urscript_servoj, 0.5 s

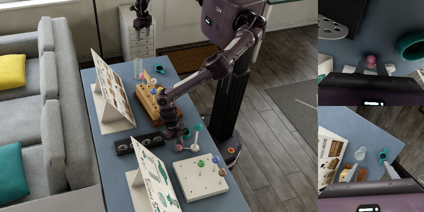R joints 129 63 -125 121 -82 14 32, 406 -289 273, 0 0 -100, -93 -36 0, 70. L joints 82 23 -130 58 -68 -1 51, 531 344 18, -8 41 -91, -99 -17 0, 29. Torso joints 867. Base. Camera 1083 1094 1257, -35 -61 -71, -87 49 2
servoj([2.2458, 1.1064, -2.1882, 2.1109, -1.4254, 0.2393, 0.5638]) # right
rq_move(93) # right
servoj([1.4329, 0.4006, -2.2637, 1.0179, -1.1940, -0.0196, 0.8898]) # left
rq_move(188) # left
set_torso([0.867])
set_base([0.000, 0.000, 0.0000])

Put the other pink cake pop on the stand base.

servoj([1.4601, 0.4171, -2.2563, 1.0509, -1.2128, -0.0289, 0.8956]) # left
rq_move(189) # left
